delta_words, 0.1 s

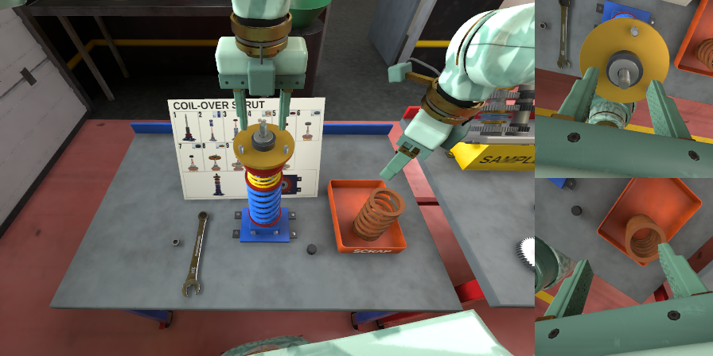R 242 331 292, -8 99 7, 64 0 77, 70. L -7 253 308, 0 100 1, 100 0 0, 52. Base. Head -10 53. Camera 639, 0 80 60, 100 0 0

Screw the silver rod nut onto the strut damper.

R right 0 L left 9 up 31 near 2 cw 1 B500500500 E501500
